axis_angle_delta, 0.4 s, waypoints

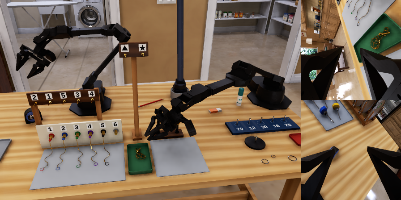R 135 -726 1045, 39 -56 -73, -50 -79 34, 66. L 470 -185 924, 46 -74 -49, -47 26 -84, 38. Camera 1180 -214 1477, -87 4 -49, 5 100 -1

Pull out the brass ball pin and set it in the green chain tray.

right position: 0.0 0.0 0.0; rotation: -0.74 -0.26 -0.63 0.1
left position: 1.2 4.9 5.6; rotation: 0.66 0.46 0.60 4.6; gripper: 6.2
